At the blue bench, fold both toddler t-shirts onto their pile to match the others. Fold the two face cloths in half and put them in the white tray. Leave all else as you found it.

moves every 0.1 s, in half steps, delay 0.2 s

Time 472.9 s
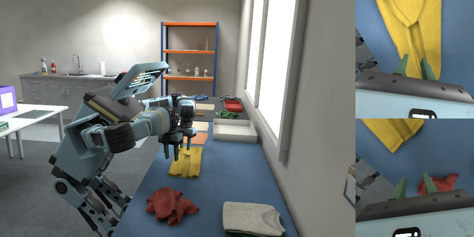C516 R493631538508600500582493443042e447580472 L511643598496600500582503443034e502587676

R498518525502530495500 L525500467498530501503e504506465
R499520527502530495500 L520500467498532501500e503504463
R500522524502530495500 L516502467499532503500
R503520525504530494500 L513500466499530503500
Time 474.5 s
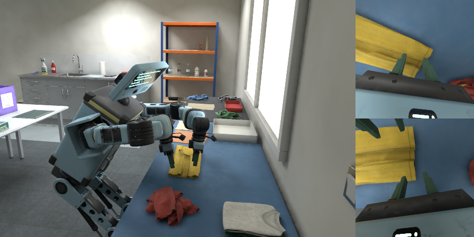C516 R494650560523597497503496400042e464581488 L522650567488599501503502400043e501596638

R504514514503516497500 L496514477498516501500
R501506506501508497500 L500506489498508501500
hold
L500500500
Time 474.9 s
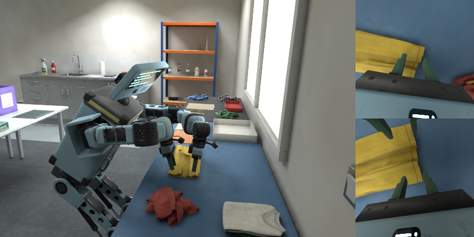C516 R495655565525597496484500401042e468583492 L521655560486599502484500401043e498599630

hold
hold
R500506500 L500506500
R500512500 L500512500
R500516500 L501518502
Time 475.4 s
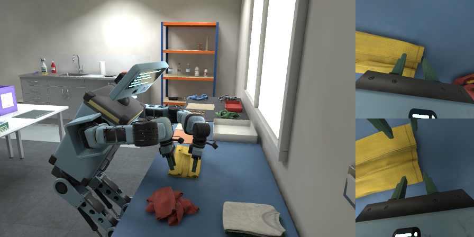C516 R494655565526596496484500401042e468583492 L521655560486599502484500401043e498599629

R500520500 L499520503
R500522500 L499522503
R497522499 L498522501
R497522499 L498522501
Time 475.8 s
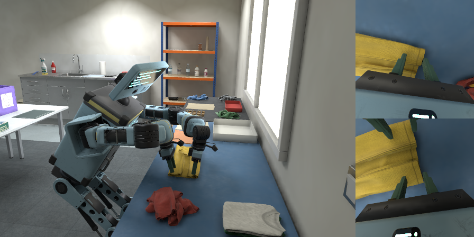C516 R494659565526597496484500401042e469585493 L521659560486599502484500401043e498601630

R499522498 L499522503
R500518500 L501516502500500500497
R500512500 L501512502500500500496
hold
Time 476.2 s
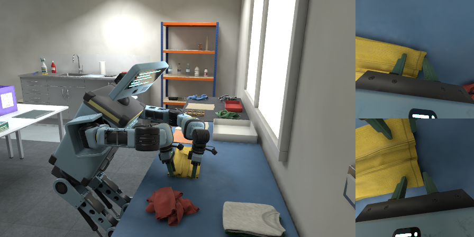C516 R494664565526597496484500401042e470589493 L521664560486599502484500401043e498604630

L500508500500500500503
hold
hold
hold
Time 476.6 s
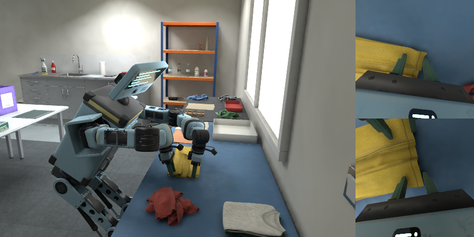C516 R494664565526596496484501401041e470589493 L521664560487599502484500401042e498605630

hold
R500510500499500503494 L501508502501500502493
R501510502499500503490 L502508504501500502490
R501508502 L501508506
R501508502498500501494 L500508504500500500493
R501508502 L502508505
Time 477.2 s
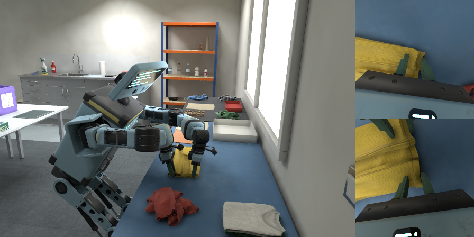C516 R494664565526597497484501401032e470589493 L521664561486599502484500401032e498605630

R501508502498500501496 L502508505500500500496
R502508504 L501508506
R502508504498500501494 L501508506501500502494
R501508506 L501508508
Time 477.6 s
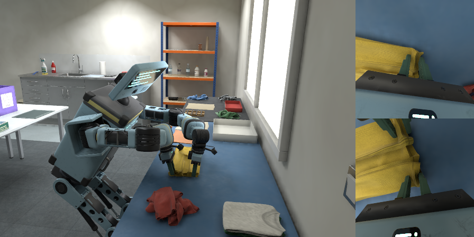C516 R494664566526596497484501401022e470589493 L521664562487599502484500401022e499605632

R500508504498500501495 L501508508501500502495
R502508505e506494513 L501508508
R502508505499500503494e506494513 L501508506500500500494
R501508506499500503494e506504508 L501508508500500500494
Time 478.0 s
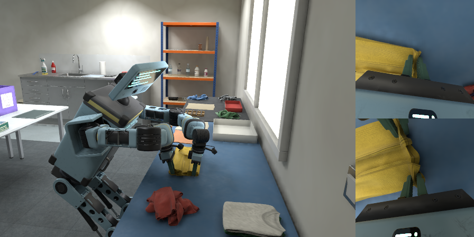C516 R494664567526596497484501401012e471589495 L521664563486599502484500401012e499605633

R501508506e505508506 L502508510
R501508508e506504508 L502508510
hold
hold
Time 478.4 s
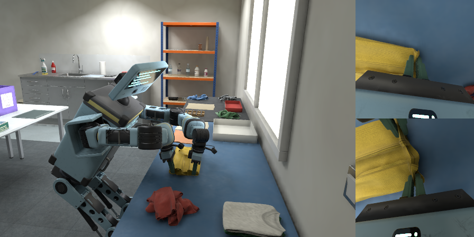C516 R495664569526597496484500401006e472589496 L521664564487599502484500401007e500605635

hold
R502494504 L502494505
R501480508 L502480510501500502500
R502464514 L502462514e506474513
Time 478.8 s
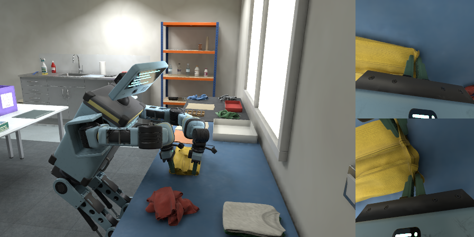C516 R495664569526597496484500401006e472588497 L521664565487599502484500401007e500605635

R501452517501500502500 L501450517501500502500e505466515
R503446521 L503446521
R504450523501500502500 L504448523501500502500
R505454526499500503500 L504452524500500504500
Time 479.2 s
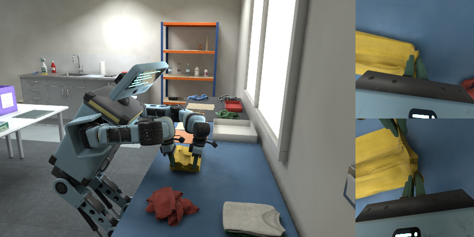C516 R495655572525597496484500401006e473585499 L522655568486599502484500401007e501600638

R504454529500500504500e503470527 L503456527
R505454531 L505456531501500502500
R507456534501500502500 L505456535502500504500
R506458537501500502500 L506458537
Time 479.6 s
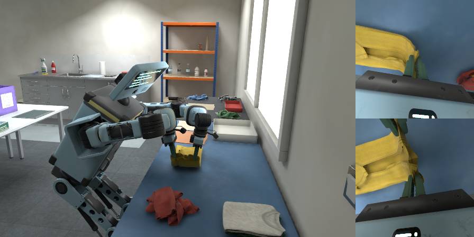C516 R496646577523597496484500401006e473579504 L523646573484599502484500401007e502595643

R506462537501500502500 L507462539501500502500e503474531
R506470532501500502500 L505470531
R504480523 L503480521501500502500
R500490511 L500492511
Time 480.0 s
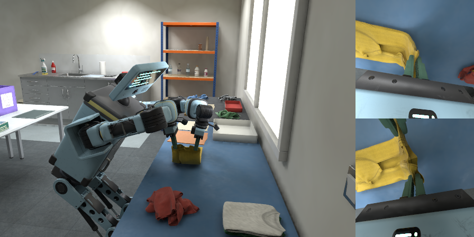C516 R497636586521598497484500401006e474574510 L524635582482598503485500401007e503590650

L502498504
hold
hold
hold
B500503500
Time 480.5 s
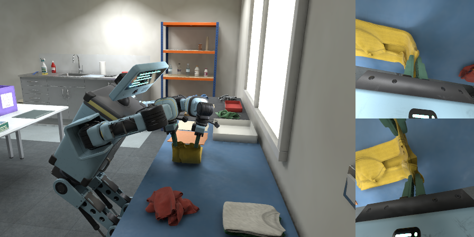C516 R498634588521598497484500401006e475573513 L524634584481598503485500401007e503589652

B500509500
B500515500
B500520500
B499524500
L500500500 B499528500
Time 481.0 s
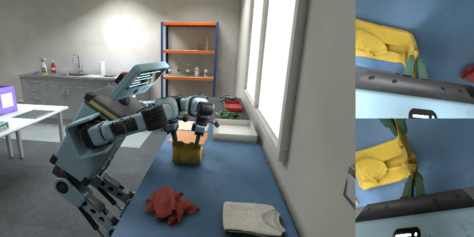C516 R498634590521598497484500401006e475573517 L525634586482598503485500401007e503589656

R501500502 B500531500
B500534500
B499535500
B499535500
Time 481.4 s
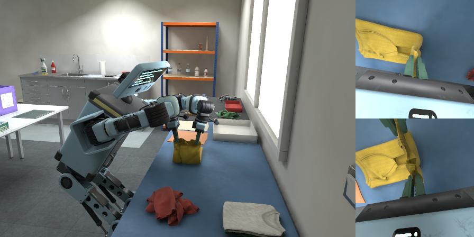C516 R500634604521598497484500401006e477573529 L527634599482598503485500401007e505589667

B500534500
B500532500
B499529500
B499525500
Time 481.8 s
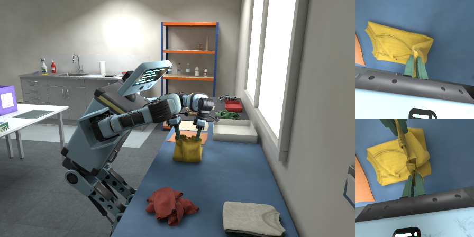C516 R502634619521598497484500401006e480573544 L529634615482598503485500401007e507589683

B500520500
B500515500
B500510500
hold
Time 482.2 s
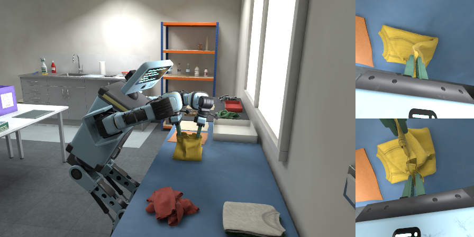C516 R504634631521598497484500401006e481573555 L530634626482598503485500401007e509589694

hold
hold
hold
hold
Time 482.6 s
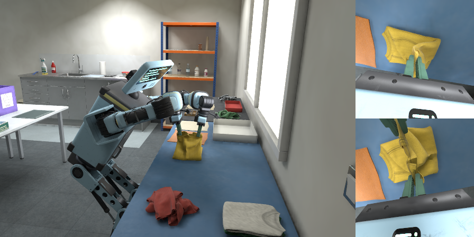C516 R504634633521598497484500401006e482573558 L531634629481598503485500401007e509589697

hold
R501508506498500501500 L501508506498500501500
R502516514496500502500 L502516514496500502500
R504526524495500502500 L504526524493500503500
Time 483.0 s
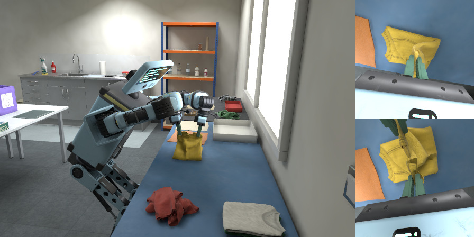C516 R504634633521598497484500401006e482573558 L531634628481598503485500401007e509589696

R505530531493500503500 L505532531493500503500
R505534531492502506500 L503534531494502505500
R504534529492502506500 L502532530492502506500
R504534529493500503500 L504532529491500504500
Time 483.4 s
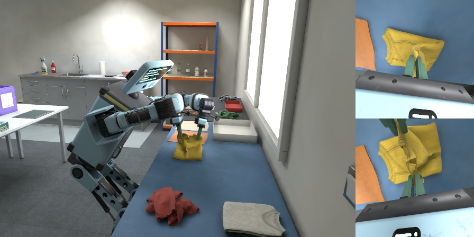C516 R505639638519598493484496401006e484575565 L532639633480598499485496401007e510593703

R504534529493500503500 L504534529491500504500
R504536529491500504500 L504536529491500504500
R504536529491500504500 L504536529490500502500e498520538
R503536527491500504500 L503536527490500502500e497518537
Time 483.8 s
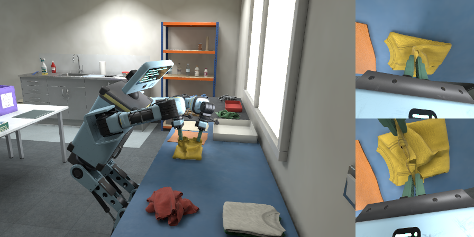C516 R506647644515598487484489402006e487580575 L532646640476597493484489402007e511599712

R504534524491500504500e503516545 L503534525491502504500
R504528518493500503500 L503530521493500503500
R502518514496500502500 L502518514
R499510507498500501500 L501510506498500501500
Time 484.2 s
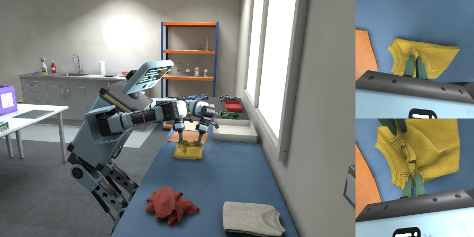C516 R506654649512597480484482403006e489584586 L533653645474596487485482403007e510604720

hold
hold
hold
R500504509 L503504507
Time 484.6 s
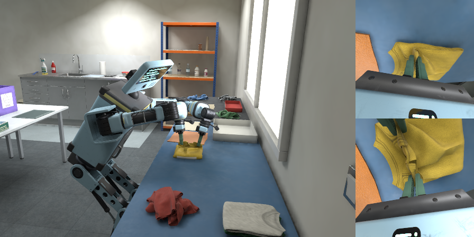C516 R507657652511597477484479403006e489586589 L533657647473595484485479403007e509605723

R497508517500500500512 L507510515500500500511
R498508514503500501500 L507508515502500499500
R500502509504500500514 L504502509504500498515
R501498508508500499500 L501498508508500499500
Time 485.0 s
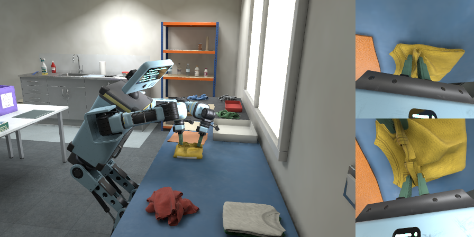C516 R506658654511597478485480403018e489586591 L534658649473595484485479403018e509606724

R501498513512500497500 L501498513513500499500
R504500523514500498500 L504500523514500498500
R506502532518500496500 L506502532518500496500
R508502536520500495500 L506500537521500497500
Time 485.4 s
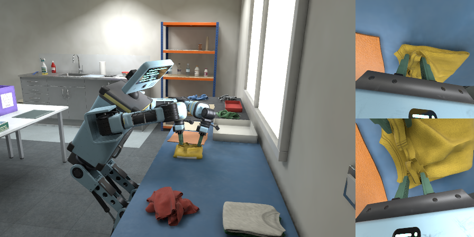C516 R507658657512598485484487402030e489587590 L535658652474596491484486402030e509605723

R505500535521500497500 L506498537521500497500
R506496532523500496500e503506488 L507496534523500496500
R507488530523500496504e502500484 L504488529523500496504
R504470518518500496500e499490483 L501470517517500499500
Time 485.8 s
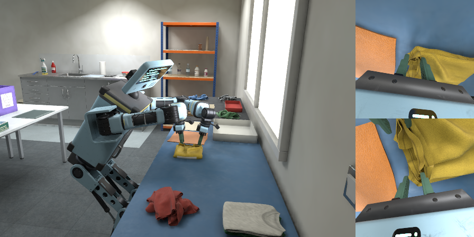C516 R508658665514599500484502401030e489590589 L536658660477597505484502401030e509603723

R501454506510500498509e497480484 L500454504511500500509
R497442488502500499500e495470478 L498442486502500499500
R493438466495500502505e493464475 L494438468494500501505e502468479
R491440445489500500500e490458463 L491440445489500500500
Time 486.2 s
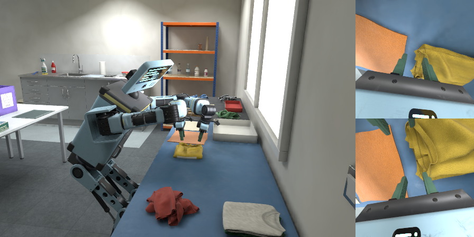C516 R509652668516598510484513402040e489587586 L537652663478596516484513402040e510598721

R488452429487500499500e488460455 L489452428488502499500
R485470417486500498500 L486470416486502498500
R485486413486500498500 L487484412486500498500
R485500413490502498500 L487500412492500497500
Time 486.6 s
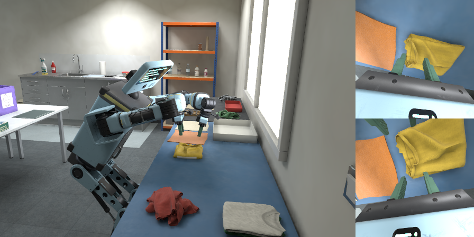C516 R506639654516599503484505401045e487579577 L535638650479597508484505401045e510592714

R486510412 L486510412496500495500e499502430
R486522414499500498500e479504419 L486522414e493504426
R486528421e478506427 L487528422e492510429
R489528437e482512440 L491528436
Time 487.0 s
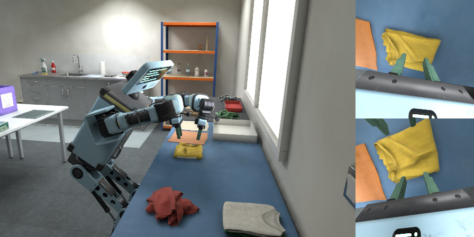C516 R503640635518598497483500401045e484577562 L531639630481598503484500401045e510592701

R492526453e487516456 L492526453
R496512476 L497512475
hold
hold
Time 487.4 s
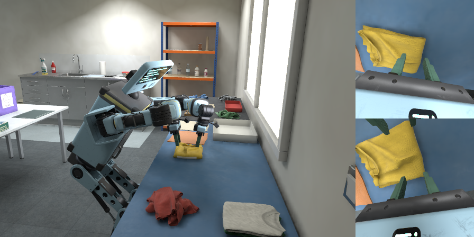C516 R501645622519598498484501401045e480579548 L529644617481598503484500401045e508594687

hold
R499514492 L499512498
R495526485 L500526496
R496538482499500498500 L501540493501500497500
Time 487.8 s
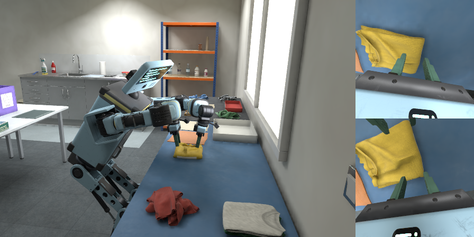C516 R501645622519598497484500401045e480580547 L529645617481598502484499401045e508595686

R496542482 L501544493
R496542486499500498500 L500542496499500498500
R499536494 L501536497
R499532498e504512505 L502532499
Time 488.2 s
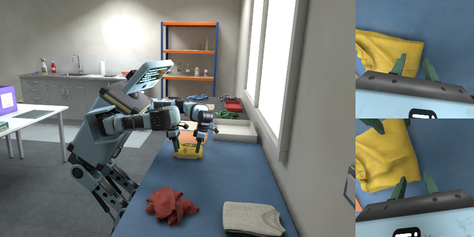C516 R500652618520598497484500401045e479584544 L529652616482598503484500401045e508599685

R500530500 L500530500
R500528500 L501528502
R500524500 L501524502
R500516500 L500516500
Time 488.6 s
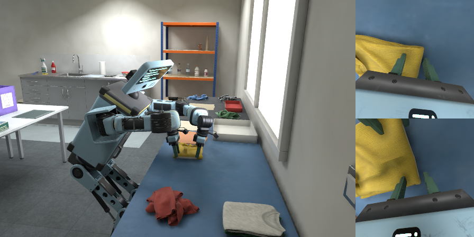C516 R500661618520598497484500401045e480587544 L530661616483598502484500401045e508603685

R500510500 L500510500
L500510500500500500497
L500508500500500500496
hold
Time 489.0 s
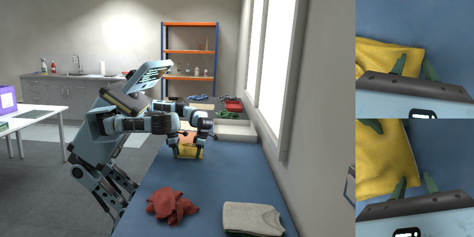C516 R500663618521598497484500401045e481590544 L530663616483598503484500401045e508605685

L499508498498500501503
hold
hold
hold
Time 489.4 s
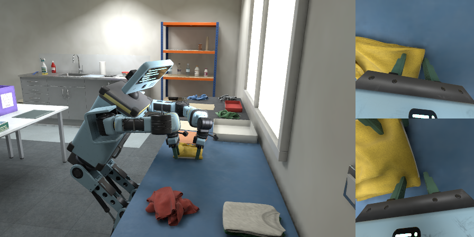C516 R500663618521598497484501401045e481590544 L530663616483599503484500401044e508605685

R500506500498500501494 L501508502498500501492
R501506502498500501489 L501508502498500501490
R500506504 L500508504
R502506504498500501492 L500508504500500500490
R502506504 L502508504
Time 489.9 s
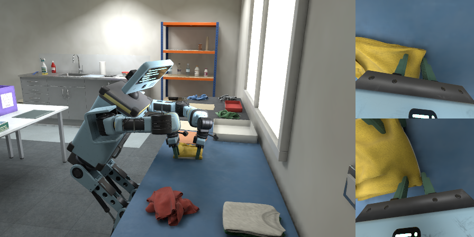C516 R500663618521598497484500401034e481590545 L530663616483599503484500401034e508605685

R500506504498500501495 L502508504499500503497
R501506506 L501508506
R502506505501500502494 L501508508498500501492
R502506505 L501508508
